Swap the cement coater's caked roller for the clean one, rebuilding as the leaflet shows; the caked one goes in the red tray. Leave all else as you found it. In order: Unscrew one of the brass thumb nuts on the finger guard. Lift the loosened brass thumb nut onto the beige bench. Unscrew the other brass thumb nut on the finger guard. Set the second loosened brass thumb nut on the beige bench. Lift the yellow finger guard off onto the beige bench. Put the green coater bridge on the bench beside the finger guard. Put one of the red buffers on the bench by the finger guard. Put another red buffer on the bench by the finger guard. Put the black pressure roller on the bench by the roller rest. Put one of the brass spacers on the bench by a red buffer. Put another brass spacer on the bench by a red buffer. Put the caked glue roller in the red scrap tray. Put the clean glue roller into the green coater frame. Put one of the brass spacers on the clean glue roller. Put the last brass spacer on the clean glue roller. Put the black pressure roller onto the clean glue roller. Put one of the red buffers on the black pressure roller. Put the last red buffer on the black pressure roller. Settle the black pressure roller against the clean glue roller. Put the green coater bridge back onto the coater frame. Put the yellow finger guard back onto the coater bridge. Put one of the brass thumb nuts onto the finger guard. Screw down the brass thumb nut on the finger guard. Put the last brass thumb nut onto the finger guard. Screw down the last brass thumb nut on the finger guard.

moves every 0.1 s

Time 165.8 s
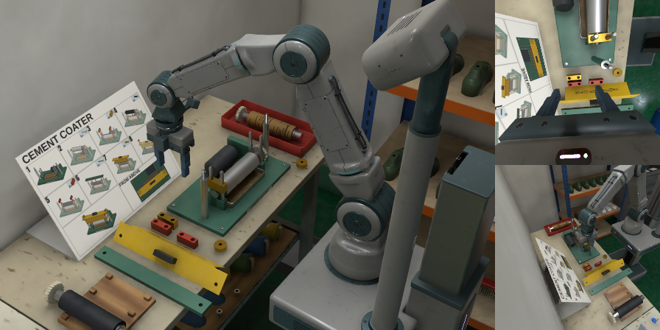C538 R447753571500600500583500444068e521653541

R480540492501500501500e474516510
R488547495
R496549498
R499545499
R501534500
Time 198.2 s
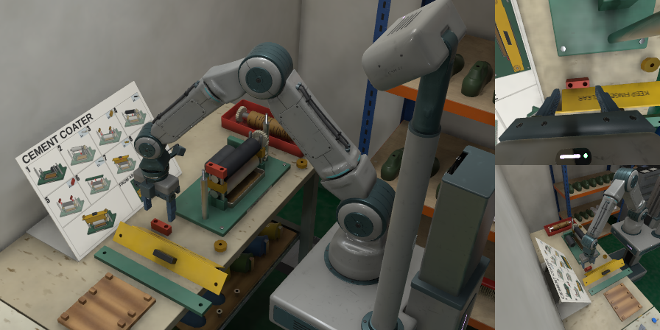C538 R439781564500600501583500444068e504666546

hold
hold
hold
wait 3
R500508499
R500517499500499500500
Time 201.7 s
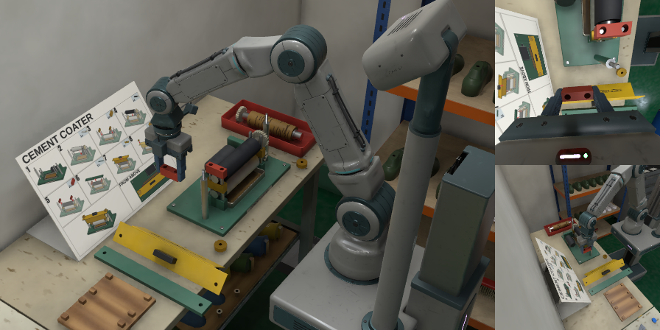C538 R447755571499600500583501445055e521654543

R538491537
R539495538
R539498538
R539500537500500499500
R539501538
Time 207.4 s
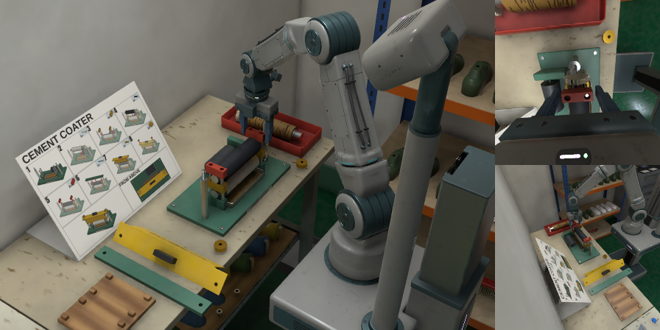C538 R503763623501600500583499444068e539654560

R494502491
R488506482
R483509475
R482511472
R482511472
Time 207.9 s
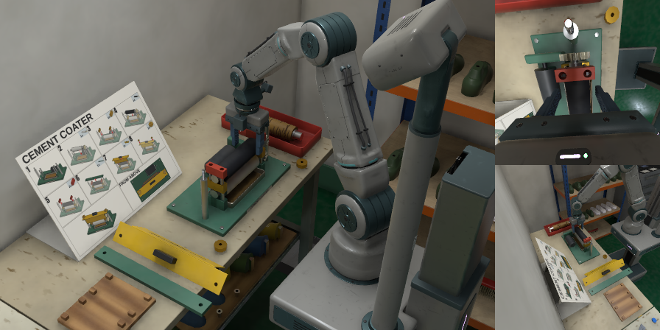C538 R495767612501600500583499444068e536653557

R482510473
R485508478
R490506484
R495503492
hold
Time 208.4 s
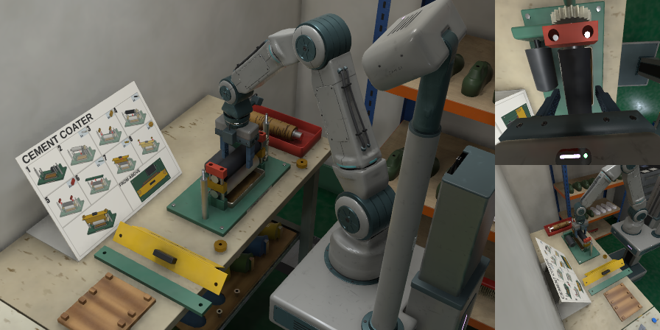C538 R489770604501600500583500444068e533653554

hold
hold
R501500500500500500467
hold
hold
hold
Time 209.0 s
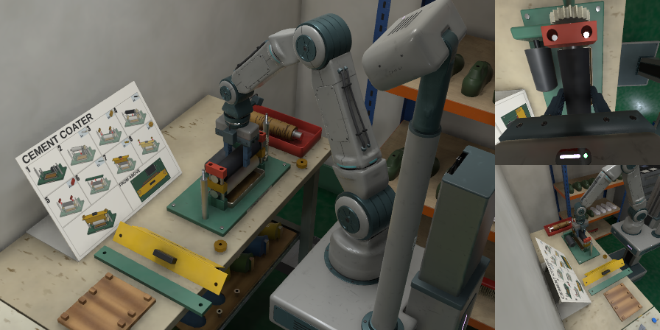C538 R489770604501600500583499444047e533653554

hold
hold
R499500500
hold
R498500499
hold
R498500498
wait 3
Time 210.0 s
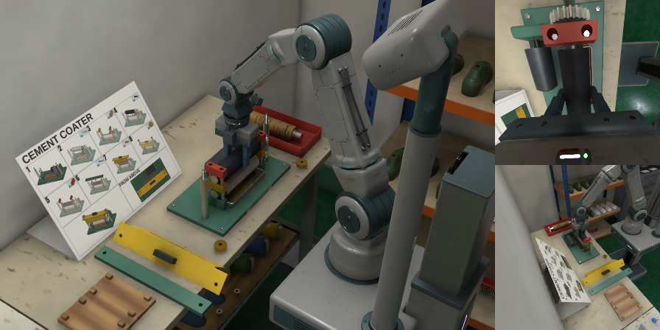C538 R489770603501600500583499444047e533653554

hold
hold
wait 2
R499500499
hold
R499500499
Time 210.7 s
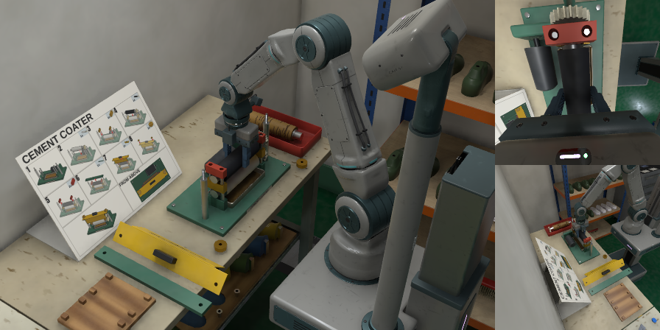C538 R489770603501600500583499444047e533653554

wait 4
R500500500
hold
hold
hold
R500500500500500500514
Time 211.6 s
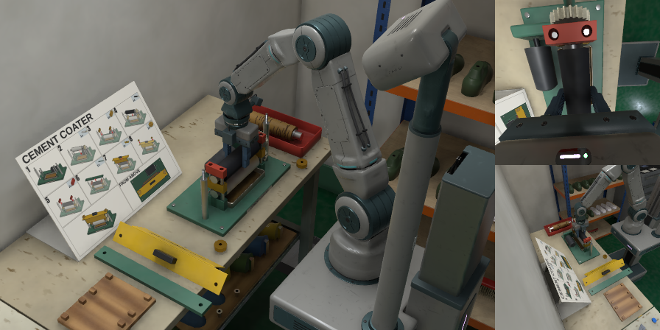C538 R489770603501600500583499444047e533653553

R499500500
hold
hold
R500500500500500501500
R501500500
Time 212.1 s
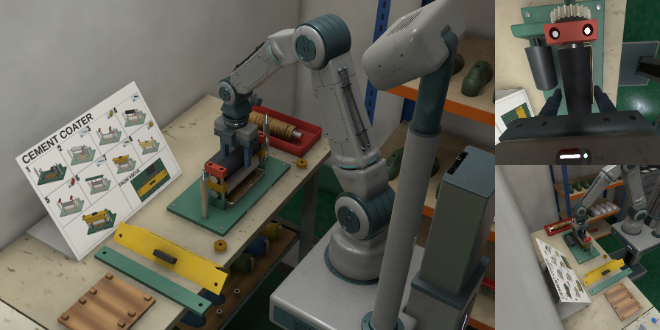C538 R489770603500600500583500444061e533653554

R501503500
R500510500
R500518500
R500522500
R500521500500501500500
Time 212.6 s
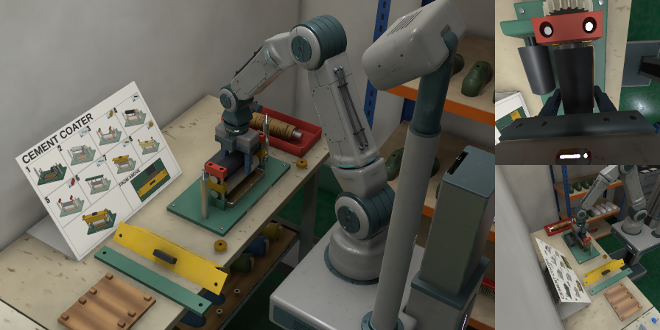C538 R489776603500600500583500444061e530655556

R500517500
R500511500
R500505500
hold
R500500500500500500473
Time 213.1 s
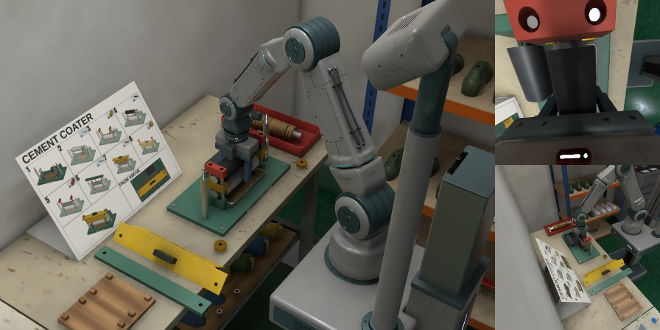C538 R489782603500600500582500443061e528657559

hold
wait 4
R500499501
R501499502
hold
R501499503
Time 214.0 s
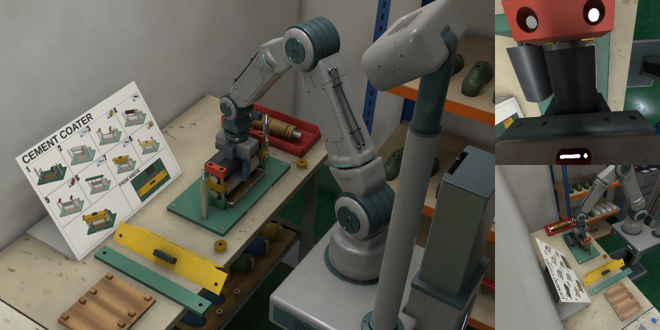C538 R489782603500600500582500443048e528657559

hold
R501499503
hold
hold
hold
R500497502499500501513
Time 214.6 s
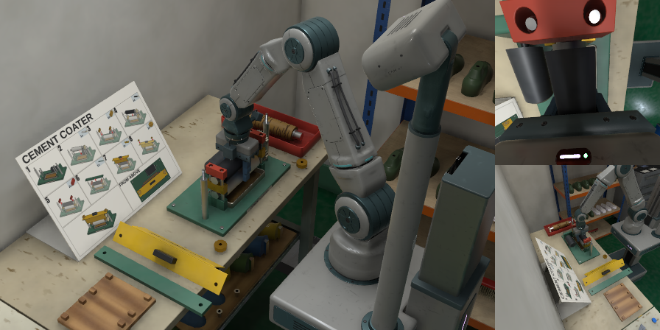C538 R489782603501600500582500443048e528657559

R500496502
hold
R501497499
R500488499
R500476500
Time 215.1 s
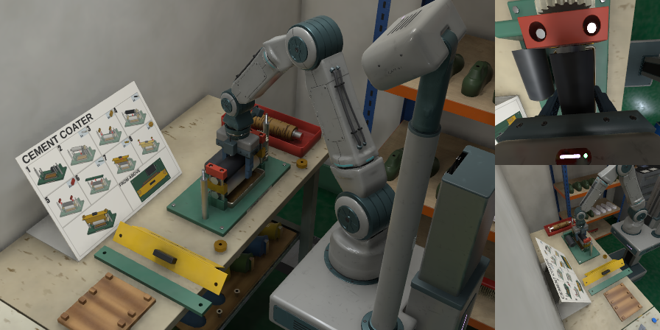C538 R489778604500600500582500443061e529656558

R500469500
R500466500
R500463500500499499500
R499461498
R495463491500495500500
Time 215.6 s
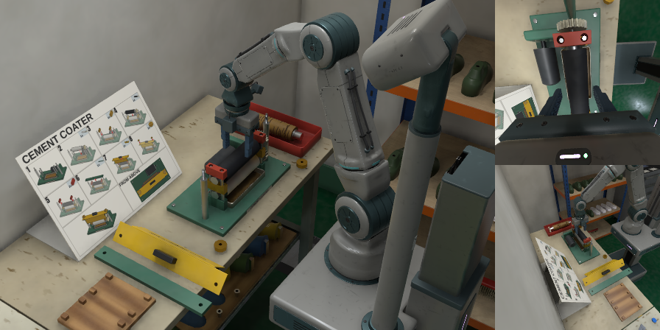C538 R489759603500600500583500444061e536650549

R489466481500490500500
R481473469500483500500
R474481459500478500489
R472490454500475500500
R471496452500474500500
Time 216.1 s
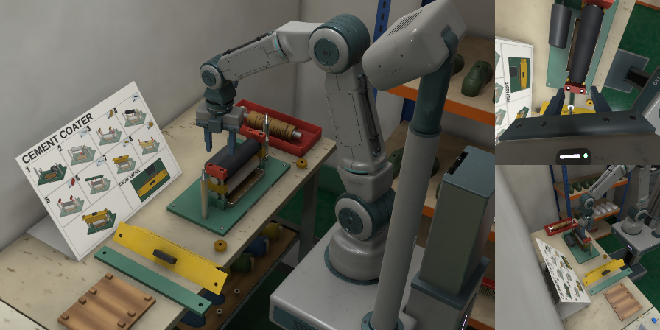C538 R477748584500600500597500478050e539647539

R471500452500474500500
R471502452500475500500
R471504452500475500500
R471504452500474500500
R471504452500474500500
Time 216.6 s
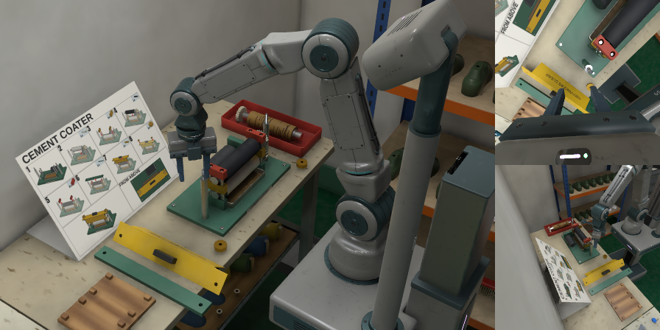C538 R461749559500600501597500525050e534647535

R471504452499474500500
R471504452499475500500e481507502
R471505452500475501500
R471505452500474501500
R471505453499475500500
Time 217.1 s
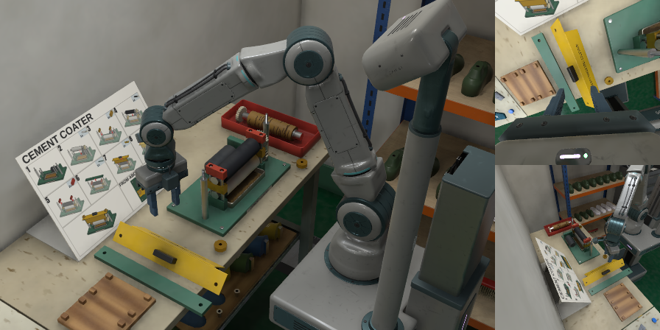C538 R446752537500600501578500563050e524651535

R474508458499478500500
R479511465500481501500
R486513476500487501500
R492513486500493500500
R496509495500497500500
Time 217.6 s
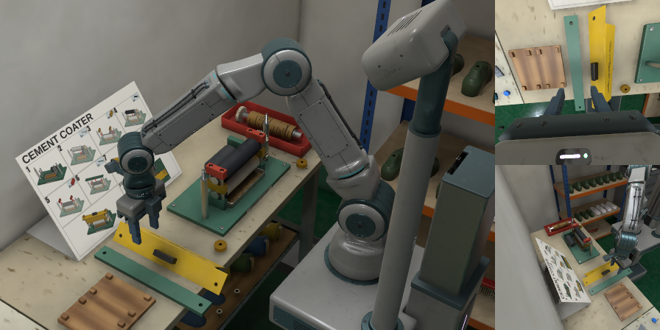C538 R436758521500600500557500582050e512656534

R499503498
hold
hold
hold
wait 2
R500510500
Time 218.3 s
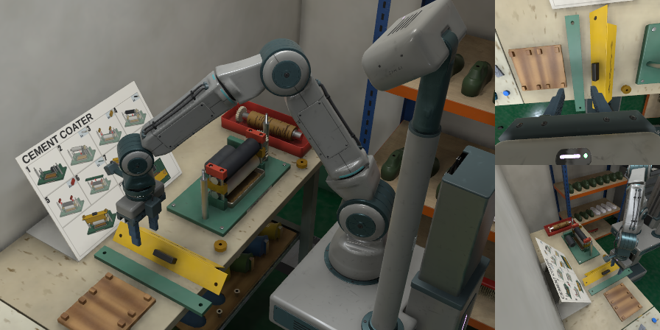C538 R436758520500600500556500583050e512657534

R499522500
R499530500499500500500
R499533500
R500534500
R499534499
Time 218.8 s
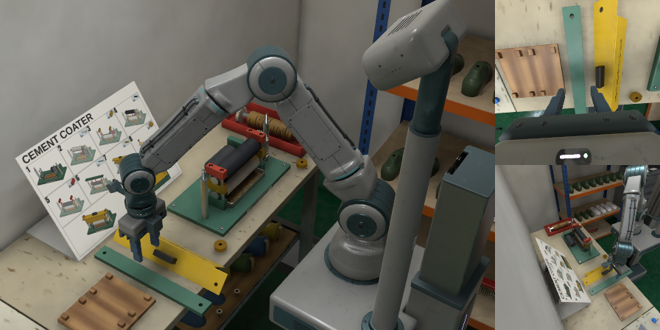C538 R435771520500600500556501583050e505662535

R500533500
R500533500
R500533500e483515503
R500532500e484516503
R500526500
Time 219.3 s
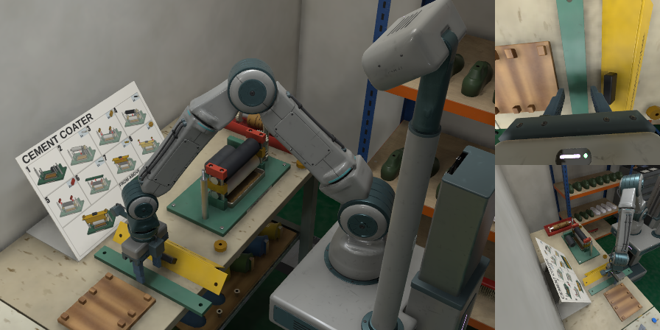C538 R435789520500600500556500583050e496670536

R500518499
R500509500
hold
hold
R500500500500500500480
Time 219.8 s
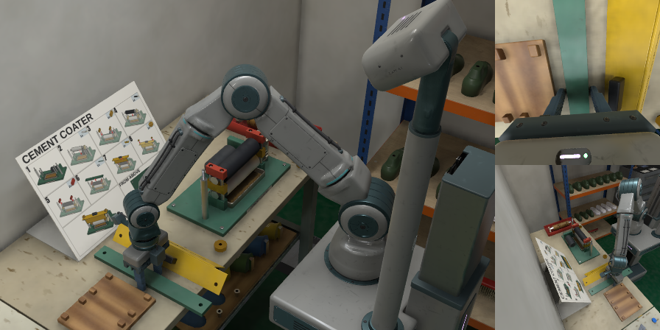C538 R435796520500600500556500583050e493672536

hold
hold
hold
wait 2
R500486500
R500471500
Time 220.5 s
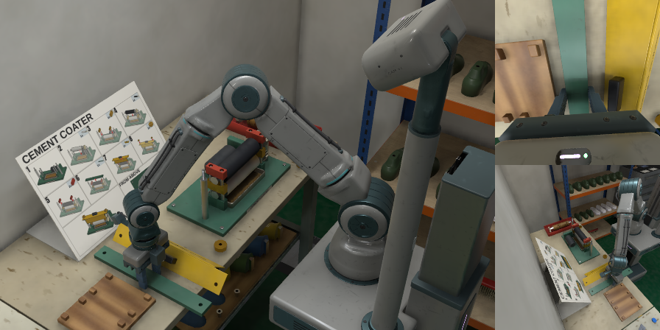C538 R435796520500600500556500583039e494671536

R500455501
R501446501
R500442501
R502444502500499501500
R507450510500495500500
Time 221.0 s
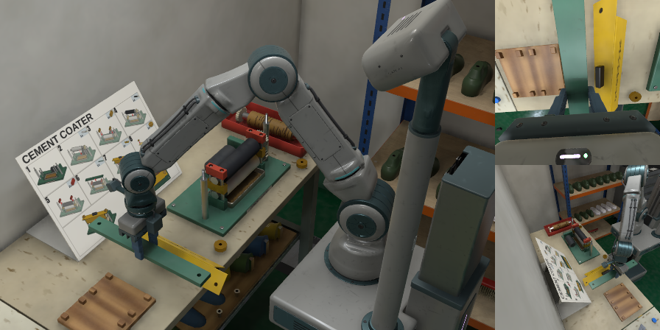C538 R436768520499600500555501583039e508660535

R512457520500489500500
R518465532500483500500
R524473540500479500500
R527480545500477500500e532487513
R528485547501476500500
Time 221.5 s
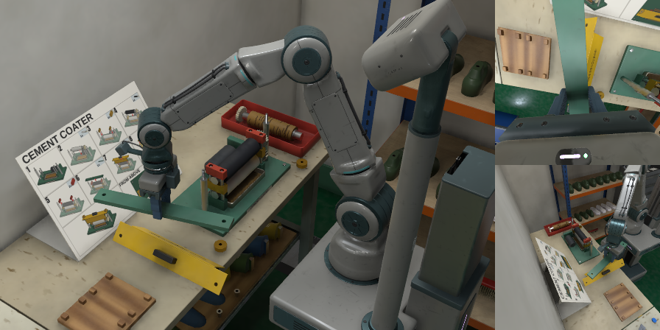C538 R446751537499600499526501596039e525651539

R529490547501476500500
R529493546501475499500
R529494547500475499500
R529495548500475500500
R529495548500475500500
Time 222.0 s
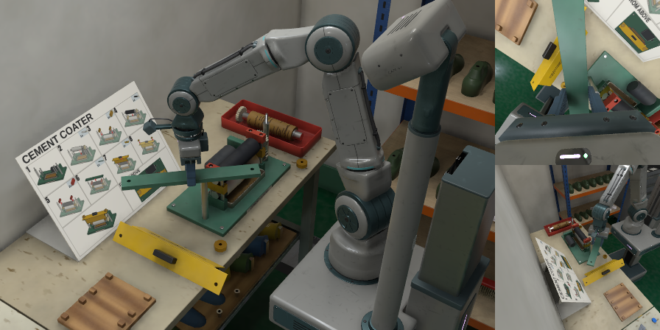C538 R462748562499600499480501598039e538648542

R529495547501475500500
R529495548501475500500
R529494548501475500500
R529494547500475499500
R528495546500475499500e513503515
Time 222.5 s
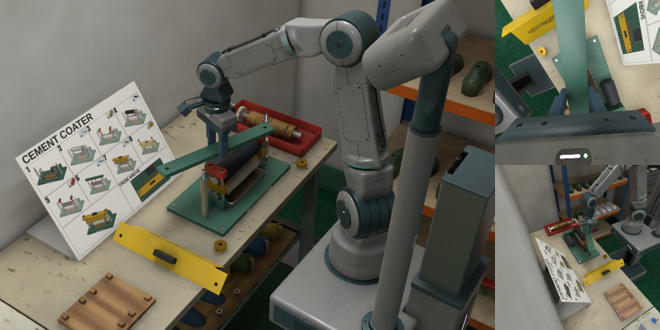C538 R478745586500600499438500579039e546647546

R526497542500477500500
R522499536501481500500
R515503524501487500500
R509506515500492500500
R504504507
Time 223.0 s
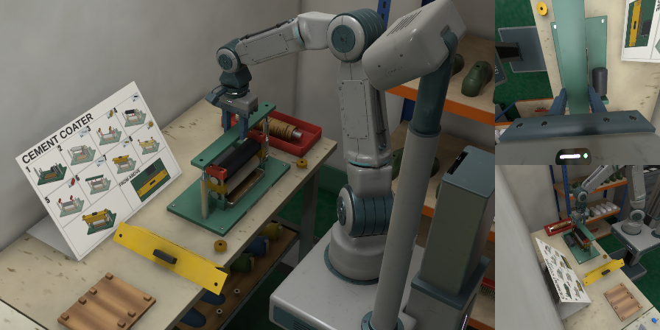C538 R488747602500600499417500556039e550649553

hold
R500499499501500500500
hold
hold
R500498500
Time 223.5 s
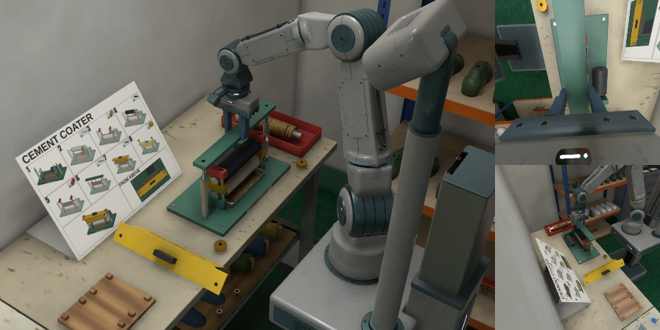C538 R488747603500600500417500556039e550649553

hold
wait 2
R500504500
R501509499
R501511499
R500509500
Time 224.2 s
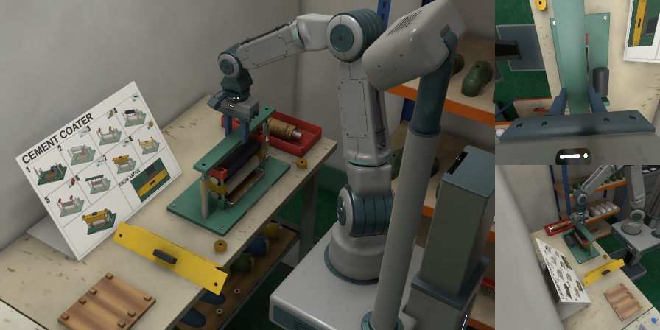C538 R489750603500600500417500556039e549650555

R500505500
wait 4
R500503500
R500502500
R500502501
R501502501
R501501499
hold
